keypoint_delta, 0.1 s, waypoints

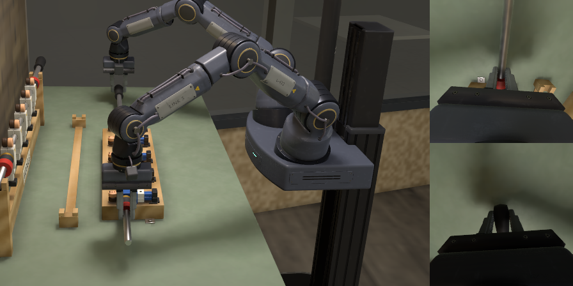R -313 719 2239, -3 98 17, 99 0 16, 33. L -162 720 1297, 0 100 0, -99 0 -16, 15. Base. Camera 779, 2 38 93, 100 -6 0

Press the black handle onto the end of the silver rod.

R508499461530501505465501495 L500500500515500502485500497 B500500500
